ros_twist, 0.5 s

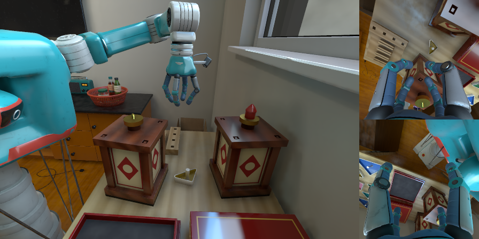R 245 -66 343, 0 0 -100, -9 100 0, 126, tips 0 -73 123, 72 0 123, 0 72 123, -72 0 123. L 399 367 259, -1 0 -100, 97 23 -1, 37, tips 0 25 123, 26 0 123, 0 -25 123, -25 0 123. Base. Camera 646 -58 427, -45 78 -43, 86 51 2

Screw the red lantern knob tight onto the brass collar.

right_twist: {linear: {x: 0.000, y: 0.000, z: 0.000}, angular: {x: 0.00, y: 0.00, z: 0.00}}
right_gripper: {position: 0.126}
right_thumb: {thumb_x: 0.000, thumb_y: 0.000, thumb_z: 0.000}
right_index: {index_x: 0.000, index_y: 0.000, index_z: 0.000}
right_middle: {middle_x: 0.000, middle_y: 0.000, middle_z: 0.000}
right_ring: {ring_x: 0.000, ring_y: 0.000, ring_z: 0.000}
left_twist: {linear: {x: 0.060, y: 0.114, z: -0.021}, angular: {x: 0.01, y: 0.00, z: 0.70}}
left_gripper: {position: 0.037}
left_thumb: {thumb_x: 0.000, thumb_y: 0.000, thumb_z: 0.000}
left_index: {index_x: 0.000, index_y: 0.000, index_z: 0.000}
left_middle: {middle_x: 0.000, middle_y: 0.000, middle_z: 0.000}
left_ring: {ring_x: 0.000, ring_y: 0.000, ring_z: 0.000}
cmd_vel: {linear: {x: 0.000, y: 0.000}, angular: {z: 0.000}}
